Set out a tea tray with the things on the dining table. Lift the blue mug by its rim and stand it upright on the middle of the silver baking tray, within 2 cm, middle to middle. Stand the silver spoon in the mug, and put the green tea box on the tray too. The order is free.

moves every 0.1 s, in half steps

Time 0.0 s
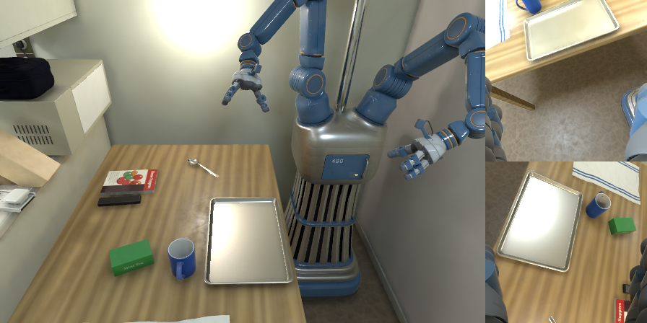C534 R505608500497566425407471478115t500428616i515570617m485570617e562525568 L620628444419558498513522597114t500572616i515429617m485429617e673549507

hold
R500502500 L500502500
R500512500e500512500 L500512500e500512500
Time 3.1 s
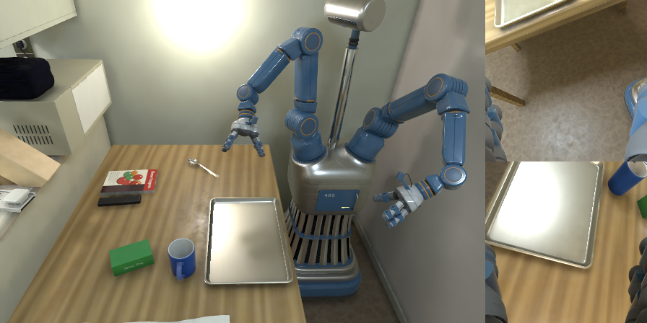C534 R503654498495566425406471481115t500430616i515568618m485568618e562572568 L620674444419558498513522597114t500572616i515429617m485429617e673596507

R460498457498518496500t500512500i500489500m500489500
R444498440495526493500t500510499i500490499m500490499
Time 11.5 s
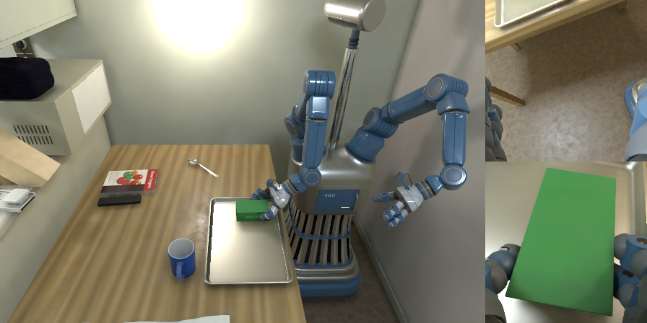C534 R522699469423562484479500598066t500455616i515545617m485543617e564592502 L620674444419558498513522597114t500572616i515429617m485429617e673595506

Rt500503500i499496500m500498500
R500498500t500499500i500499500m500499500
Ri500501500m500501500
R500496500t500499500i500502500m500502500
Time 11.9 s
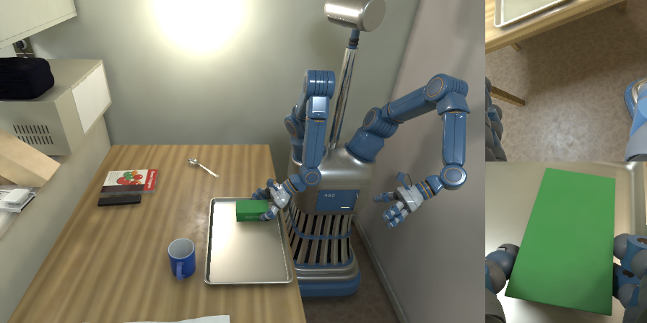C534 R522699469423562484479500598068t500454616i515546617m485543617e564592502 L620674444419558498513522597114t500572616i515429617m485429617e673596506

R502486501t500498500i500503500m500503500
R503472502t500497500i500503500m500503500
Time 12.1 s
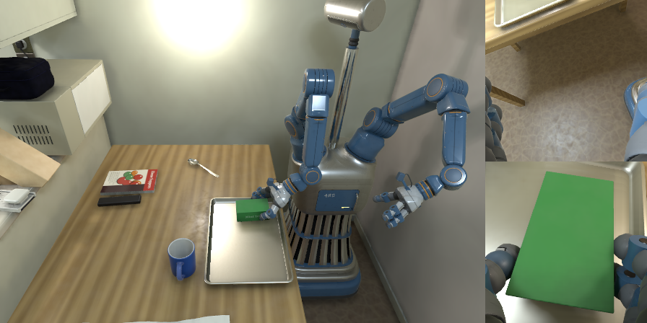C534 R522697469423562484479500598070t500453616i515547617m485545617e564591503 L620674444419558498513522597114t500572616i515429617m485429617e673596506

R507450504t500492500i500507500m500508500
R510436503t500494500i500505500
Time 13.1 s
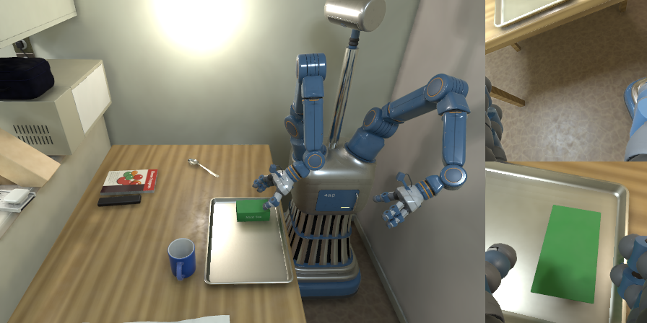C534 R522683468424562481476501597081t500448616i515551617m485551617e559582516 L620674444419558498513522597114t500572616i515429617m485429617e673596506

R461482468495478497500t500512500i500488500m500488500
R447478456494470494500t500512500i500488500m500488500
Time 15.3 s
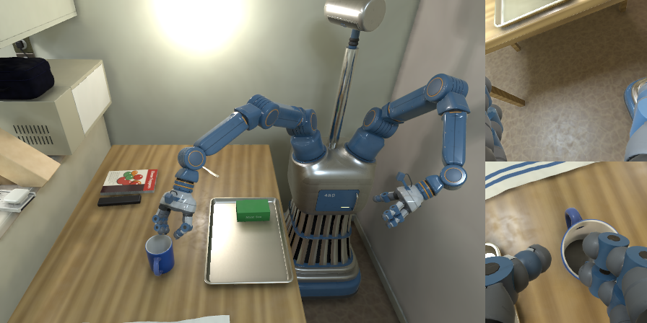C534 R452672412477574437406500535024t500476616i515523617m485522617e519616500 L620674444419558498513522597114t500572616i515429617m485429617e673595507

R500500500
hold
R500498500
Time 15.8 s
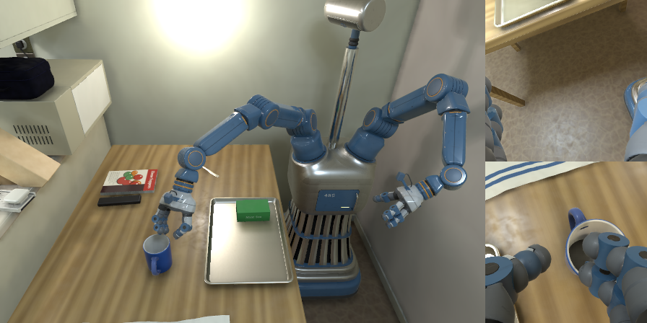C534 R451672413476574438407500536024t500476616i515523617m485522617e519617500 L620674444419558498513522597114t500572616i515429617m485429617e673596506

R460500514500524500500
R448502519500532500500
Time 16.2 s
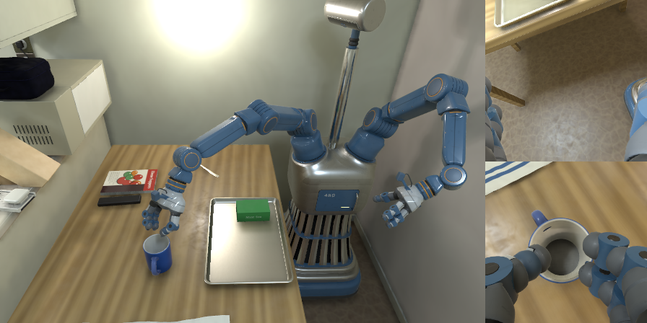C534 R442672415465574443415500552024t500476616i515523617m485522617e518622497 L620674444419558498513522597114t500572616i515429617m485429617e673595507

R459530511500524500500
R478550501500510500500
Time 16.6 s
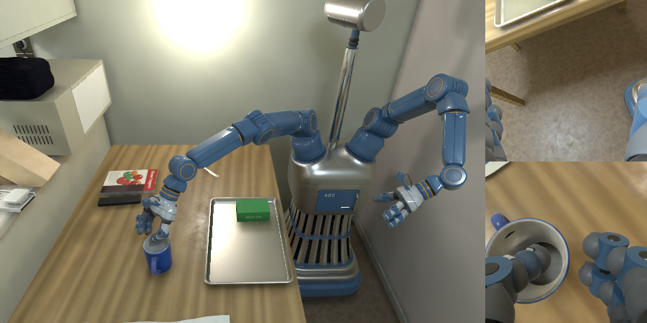C534 R434681417458575449423500564024t500476616i515523617m485522617e516630495 L620674444419558498513522597114t500572616i515429617m485429617e673595507

R498532496t500505500i500496500m500495500
R498526496t500505500i500495500
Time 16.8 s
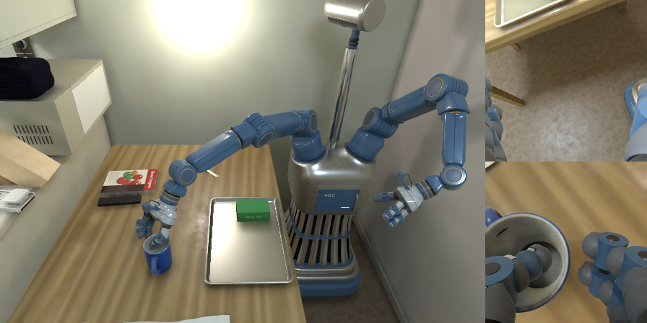C534 R434685417457575449423500564021t500477616i515522617m485521617e515633495 L620674444419558498513522597114t500572616i515429617m485429617e673595507

R498514499t500505500i500495500m500495500
Rt500505500i500495500m500495500
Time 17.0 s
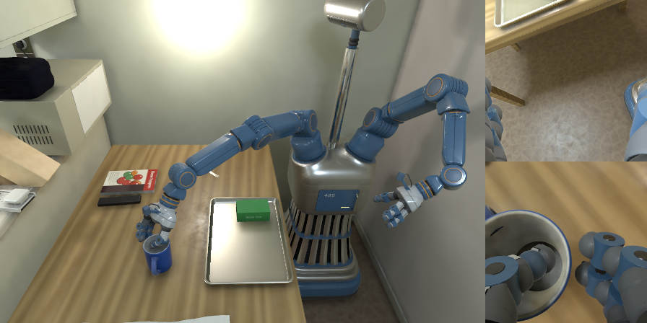C534 R434687416457575449423500564016t500480616i515519617m485519617e515634495 L620674444419558498513522597114t500572616i515429617m485429617e673595507

R502498501t500505500i500495500m500495500
Rt500505500i500495500m500494501
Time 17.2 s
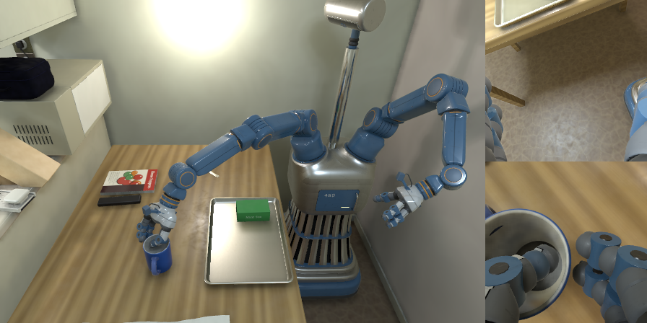C534 R434687416457574449423500564011t500483616i515517618m485516618e515634495 L620674444419558498513522597114t500572616i515429617m485429617e673595506

R500500500500502500500t500506500i500493503m500493503
Rt500506500i500493503m500493502
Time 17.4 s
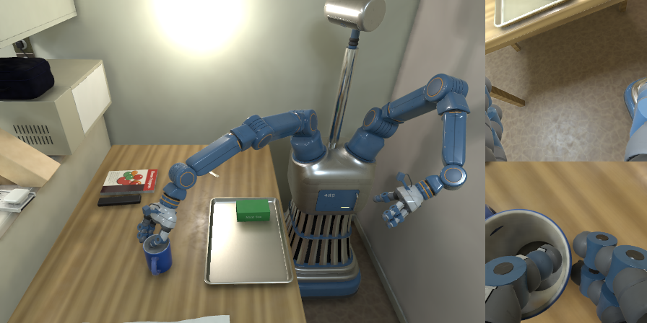C534 R434687416457574449423500564006t500486616i515514619m485514620e515634494 L620674444419558498513522597114t500572616i515429617m485429617e673595506

Rt500506499i500492500m500492499
Rm500493498
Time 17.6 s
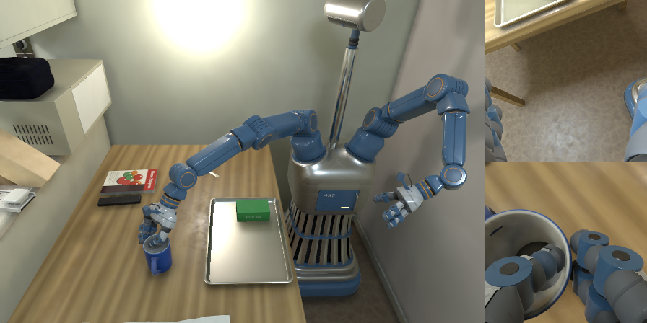C534 R434687416457574449424500565000t500488616i515511621m485512621e515634494 L620674444419558498513522597114t500572616i515429617m485429617e673596506

Rt500506496i500494497m500493497
Rt500512490i500489493m500487492
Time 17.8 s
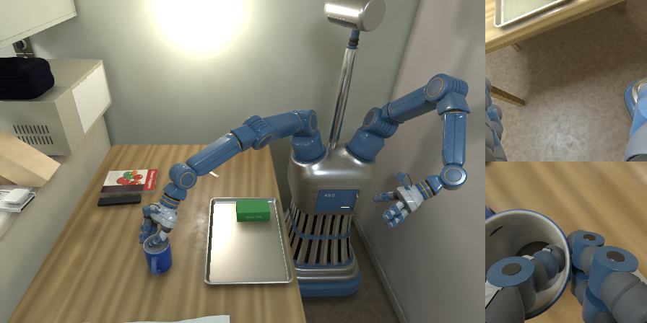C534 R434687416457574449424500565000t500489616i515509620m485511621e515634494 L620674444419558498513522597114t500572616i515429617m485429617e673596506

R500496500t500518485i500483489m500481488
R502484501t500518485i500484489m500482488
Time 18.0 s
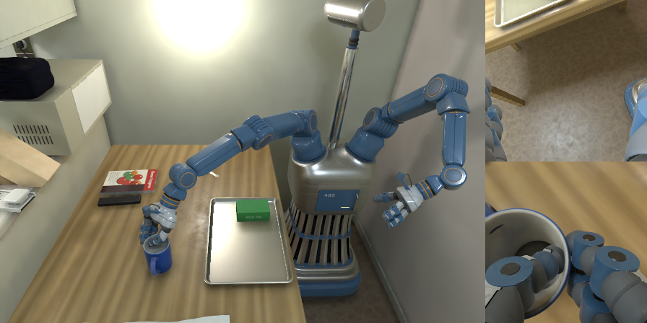C534 R434687416457575449424500565000t500489615i515508619m485508620e515634494 L620674444419558498513522597114t500572616i515429617m485429617e673596506

R504468500i500484491
R514442499497496501500
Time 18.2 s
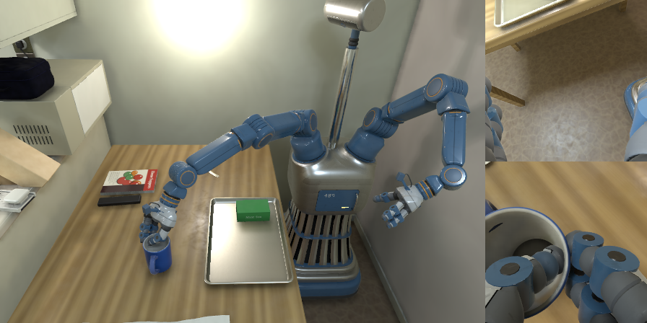C534 R434684416457575449424500565000t500489615i515507619m484508619e515632494 L620674444419558498513522597114t500572616i515429617m485429617e673596506

R531424499498490499500m501484490
R557432501501480498500
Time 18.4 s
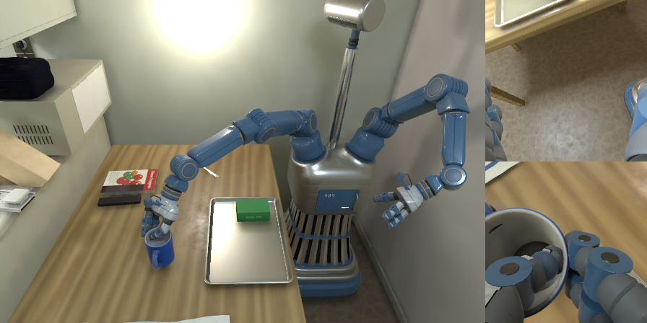C534 R437677416459574447421500562000t500489616i515506619m484507619e517626496 L620674444419558498513522597114t500572616i515429617m485429617e673595506

R581452503501470498500
R595476511501466498500
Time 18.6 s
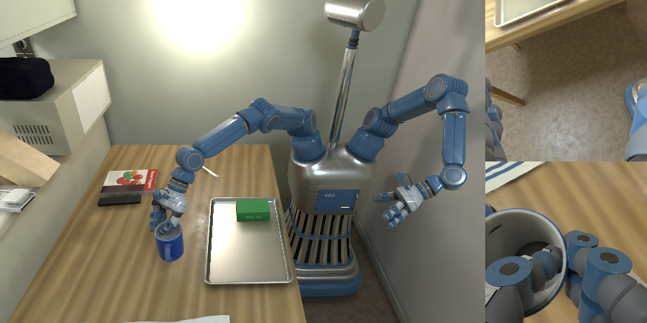C534 R446671416465575444415500553000t500489616i515506619m485507619e521616498 L620674444419558498513522597114t500572616i515429617m485429617e673596506

R597494519501466498500
R598508526501466498500
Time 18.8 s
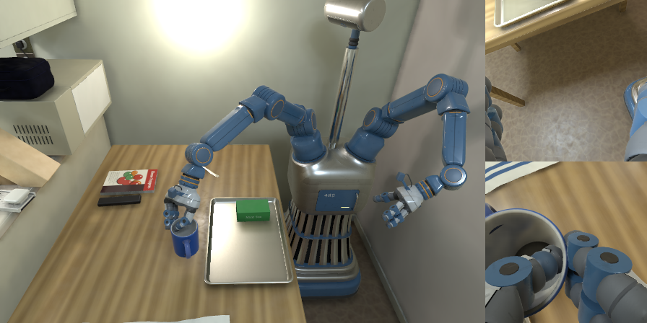C534 R456671418472575440409500542000t500489616i515506619m485507619e523607503 L620674444419558498513522597114t500572616i515429617m485429617e673596506

R597512532501466498500
R594514540501466498500
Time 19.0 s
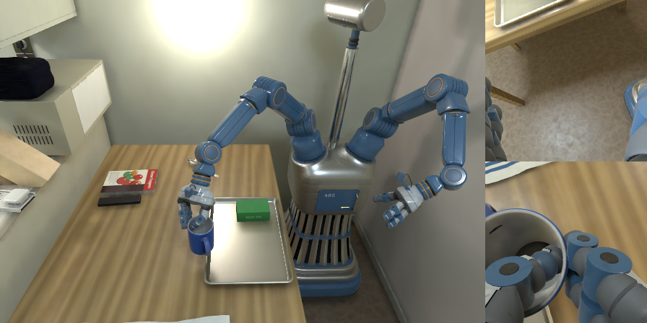C534 R467672421480575437404500530000t500489616i515506619m485507619e524600509 L620674444419558498513522597114t500572616i515429617m485429617e673596506

R590516547501466498500
R586518551501468498500
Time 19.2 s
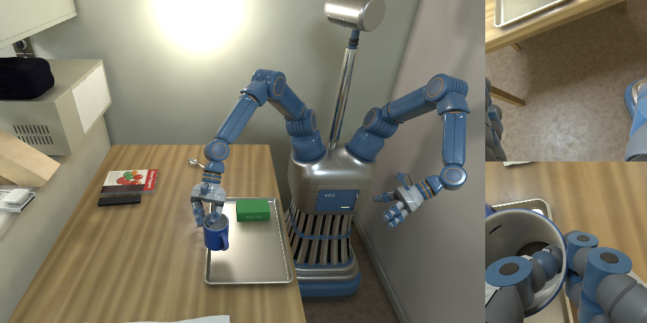C534 R477674426488576436401499517000t500489616i515506619m485507619e524595516 L620674444419558498513522597114t500572616i515429617m485429617e673596506

R581516556501470498500i499487491m501485491
R576514557501472498500
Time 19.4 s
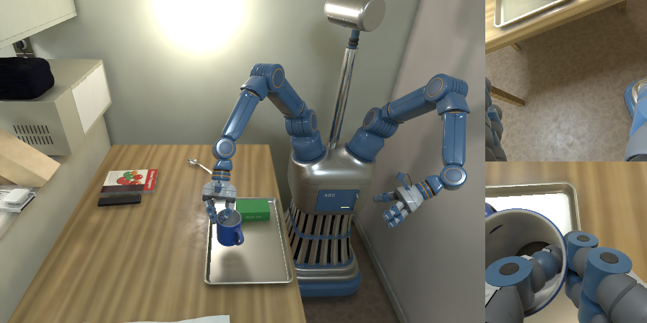C534 R486676432496576435400499506000t500489616i515506619m485507619e523592522 L620674444419558498513522597114t500572616i515429617m485429617e673596506

R567514557502474497500
R547510543502482497500
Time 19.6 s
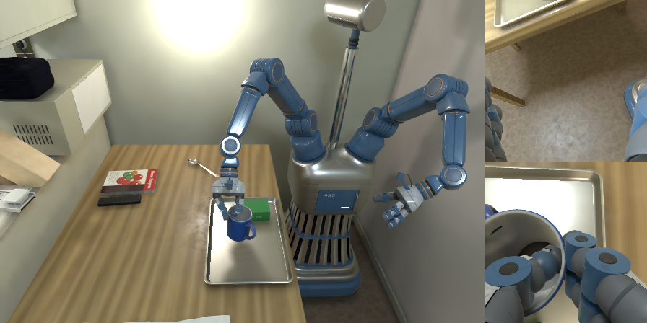C534 R494678438502576435400499496000t500488616i515505618m485507619e523589527 L620674444419558498513522597114t500572616i515429617m485429617e673596506

R526504527501488498500
R511502513
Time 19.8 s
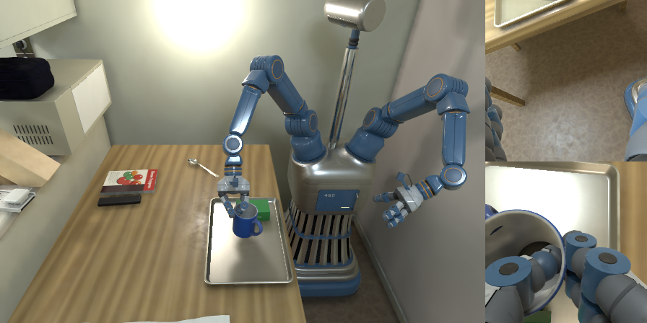C534 R497678441505576436400499491000t500488616i515505618m485507619e523588530 L620674444419558498513522597114t500572616i515429617m485429617e673596506

Rt500520484i499488492m501485491
R499498502499500497500
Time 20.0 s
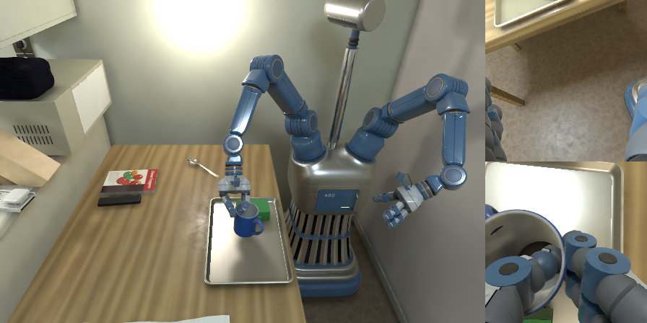C534 R498679442506576436400500490000t500488616i515505618m485507619e523588530 L620674444419558498513522597114t500572616i515429617m485429617e673596506

hold
hold
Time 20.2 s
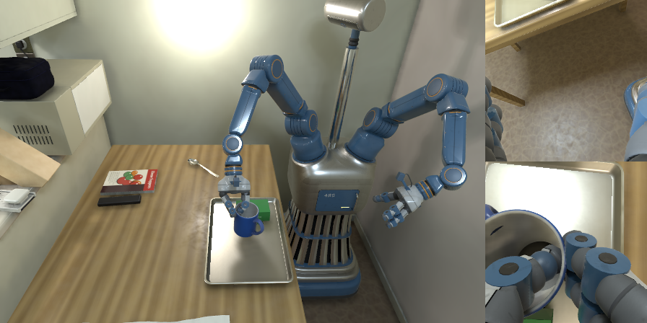C534 R498679442507576435400500490000t500488616i515505618m485507619e523588530 L620674444419558498513522597114t500572616i515429617m485429617e673595506

R499508502500502496500
R496518502500504493500
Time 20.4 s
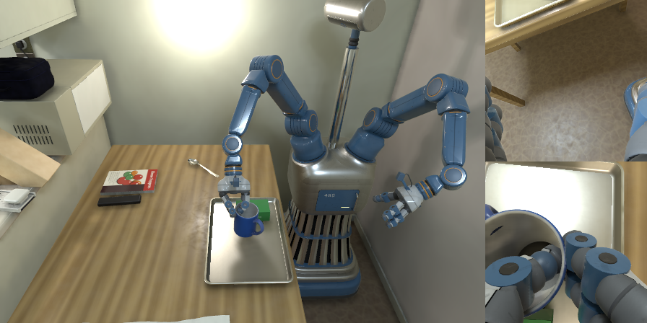C534 R498679442507576436400501491000t500488616i515505618m485507619e522589530 L620674444419558498513522597114t500572616i515429617m485429617e673595507

R495524501501504491500
R496526502500502493500
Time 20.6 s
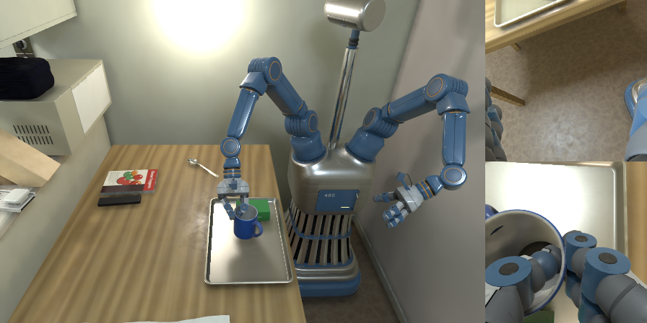C534 R497682442508576436400504492000t500488616i515505618m485507619e521590528 L620674444419558498513522597114t500572616i515429617m485429617e673595507

R499520502500502496500
R501514503
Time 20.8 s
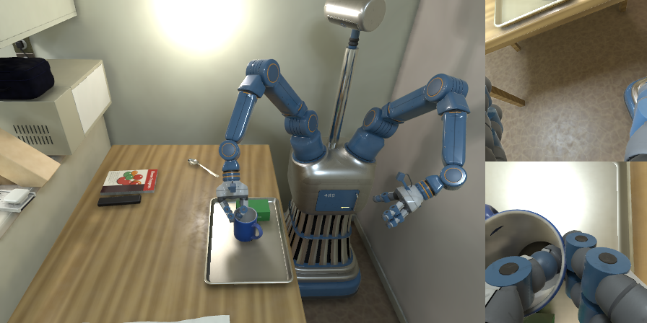C534 R497685442509576436400506493000t500488616i515505618m485508619e519592528 L620674444419558498513522597114t500572616i515429617m485429617e673596507

R502506501
Rt500521483i499489493
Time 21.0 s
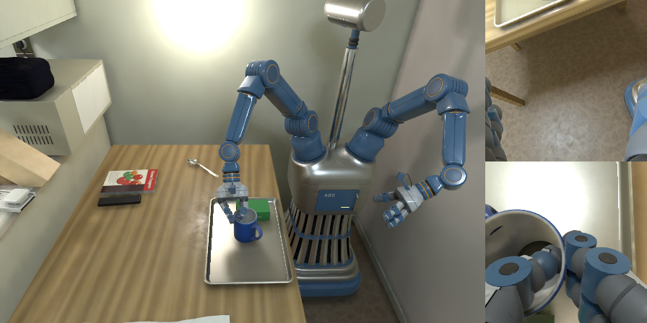C534 R497686442509576435400506493000t500488616i516505618m485507619e519592527 L620674444419558498513522597114t500572616i515429617m485429617e673595507

hold
hold
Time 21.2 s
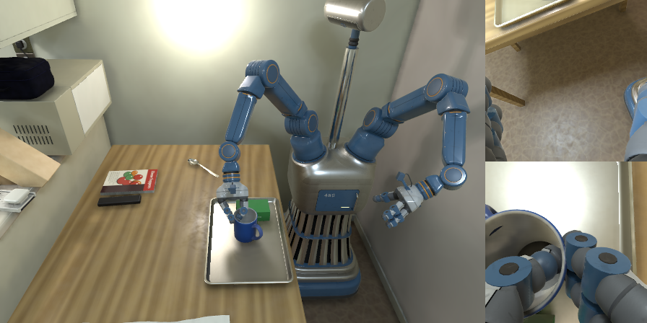C534 R497686442509576435400506493000t500488616i516505618m485507619e519592527 L620674444419558498513522597114t500572616i515429617m485429617e673595506

Rt500511492i499494497m501493496
Rt500499500i500501500m500501500
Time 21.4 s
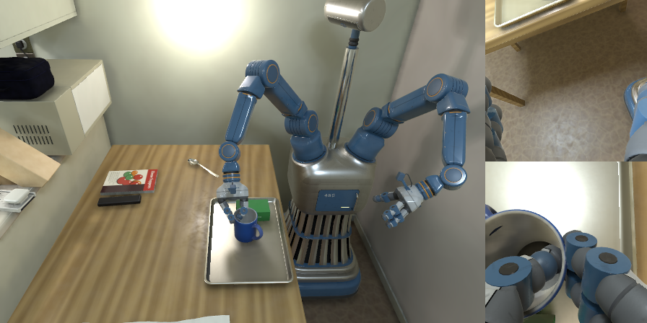C534 R497686442509576436400506493000t500488616i516505618m485508619e519592527 L620674444419558498513522597114t500572616i515429617m485429617e673596506

Rm500501501
R500498500t500499500i500502501m500502501
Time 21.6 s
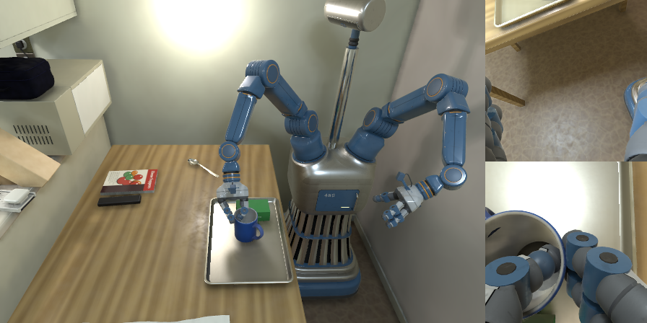C534 R497686442509576436400506493000t500486617i516505618m485509620e519592527 L620674444419558498513522597114t500572616i515429617m485429617e673596506

Rt500499499i500503501m500503499
R500496500t500498499i500504502m500503497
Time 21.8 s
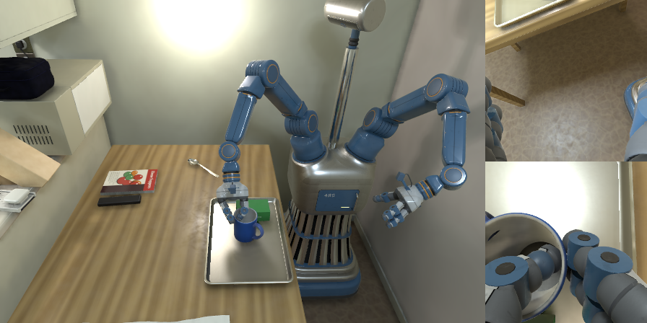C534 R497686442509576436400506493000t500486616i516506619m485510621e519592527 L620674444419558498513522597114t500572616i515429617m485429617e673596506

R499486502t500491499i499511499m500510495
R500472504t500488499i499517498m500516495
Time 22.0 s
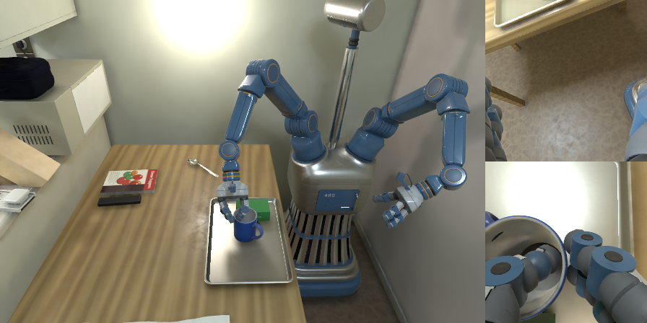C534 R497684442509576435400506493006t500482616i516508619m485513617e519592528 L620674444419558498513522597114t500572616i515429617m485429617e673596506

R499452509t500491500i499514499m500515498
R498440511t500497500i500512499m500508501
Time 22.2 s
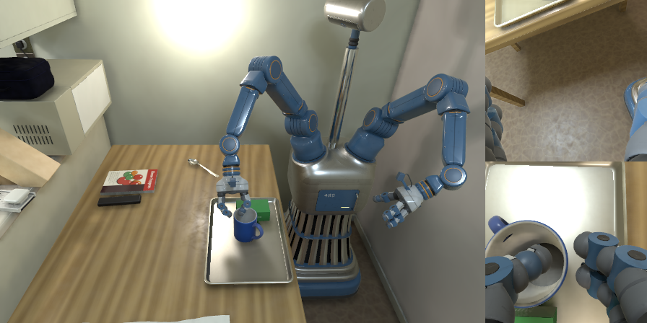C534 R497678443509576435400506493021t500476615i515517617m485522615e522589530 L620674444419558498513522597114t500572616i515429617m485429617e673596506

R498446508i500506500m500502502
R500464504
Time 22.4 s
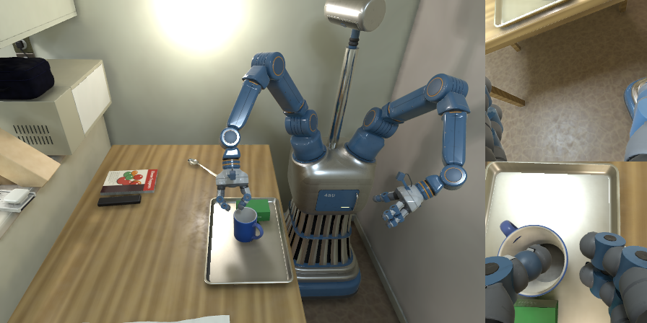C534 R497673444509576435400506493023t500476616i515521617m485523617e524587532 L620674444419558498513522597114t500572616i515429617m485429617e673595506

R499484502
R499496502
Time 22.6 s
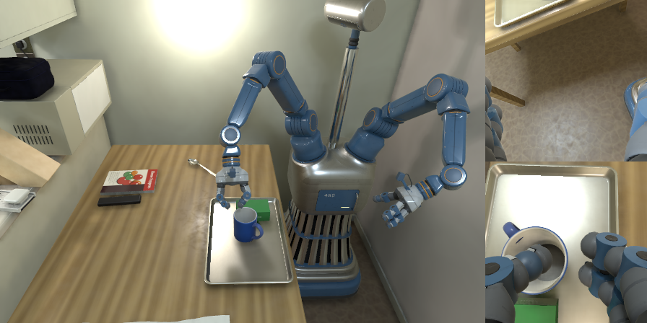C534 R497672444509576436400506493022t500477615i515521617m485522617e525586533 L620674444419558498513522597114t500572616i515429617m485429617e673596506

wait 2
Rt500498501i500503501m500502501
Rt500486505i500514504m500514504
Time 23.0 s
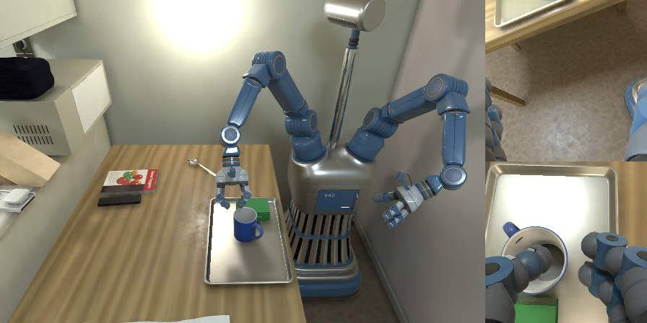C534 R497672444509576436400506493024t500476616i515522618m485523617e525586533 L620674444419558498513522597114t500572616i515429617m485429617e673596506

Rt500471506i500530505m500531505
Rt500459501i500539502m500538502
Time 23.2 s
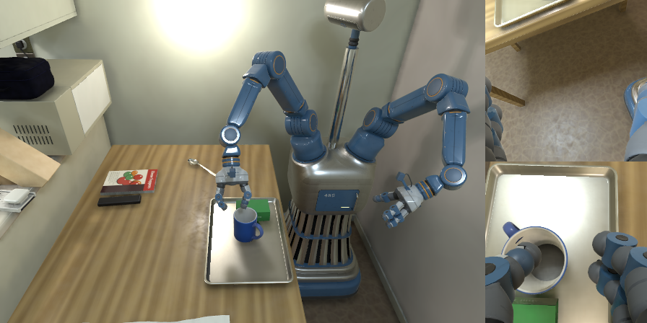C534 R497672444509576436400506493053t500461621i515537622m485538622e525586533 L620674444419558498513522597114t500572616i515429617m485429617e673595506

Rt500463497i500536498m500538497
Ri500527495m500527495
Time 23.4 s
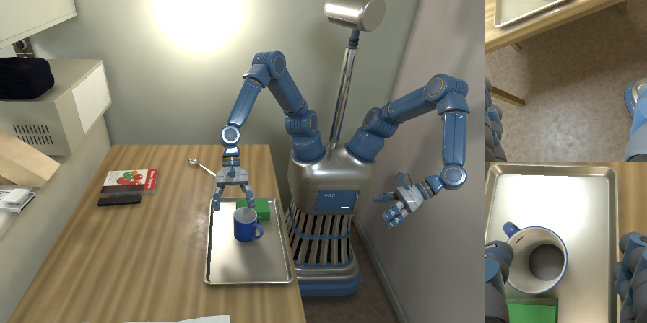C534 R497672444509576436400506493098t500438620i515558622m485559621e525586533 L620674444419558498513522597114t500572616i515429617m485429617e673595506

Rt500485495i500516495
Rt500493497
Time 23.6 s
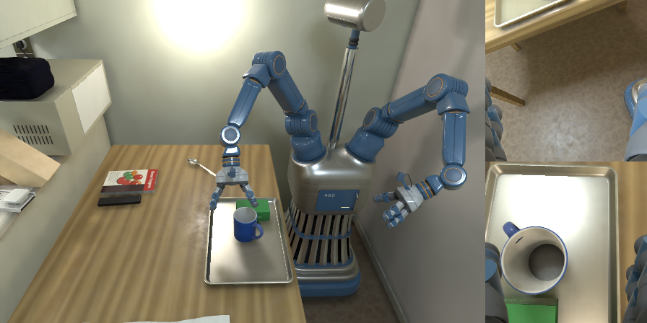C534 R497672444509576436400506493115t500431617i515567619m485569618e525586533 L620674444419558498513522597114t500572616i515429617m485429617e673595506

hold
R499500506502498501500t500503499i500497499m500496499
